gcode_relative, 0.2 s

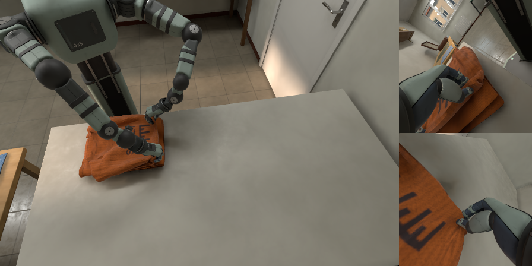R 551 20 847, -6 -13 -99, 40 91 -14, 0, tips 16 36 103, 18 49 106, 7 46 105, -11 40 102. L 362 105 845, -7 -15 -99, 39 90 -17, 1, tips 12 -35 102, 18 -49 105, 3 -48 104, -11 -44 102. Base. Camera 1021 -36 1701, -46 28 -84, 54 84 -2

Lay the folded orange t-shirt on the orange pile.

T1 G91 G1 X4.4 Y9.4 Z-9.0
T2 G91 G1 X4.3 Y9.0 Z-9.5 A0.0 B0.0 C0.0 S0.0
